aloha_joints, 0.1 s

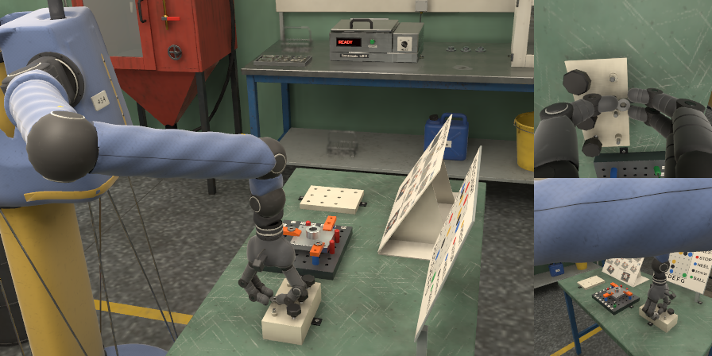R joints 105 61 -121 111 -71 0 -25, 664 -448 60, -1 -1 -100, -96 30 0, 13, tips 0 -19 158, 15 16 159, -15 18 161. Torso joints 748. Base. Camera 871 -1678 945, -15 90 -42, 99 14 -6
[1.834, 1.070, -2.114, 1.937, -1.245, 0.002, -0.437, 0.09, 0.000, -0.019, 0.158, 0.015, 0.016, 0.159, -0.015, 0.018, 0.161, 0.748, 0.000, 0.000, 0.000]

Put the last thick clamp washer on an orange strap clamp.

[1.852, 1.065, -2.101, 1.939, -1.274, 0.028, -0.430, 0.06, 0.000, -0.016, 0.157, 0.015, 0.015, 0.159, -0.015, 0.015, 0.159, 0.748, 0.000, 0.000, 0.000]
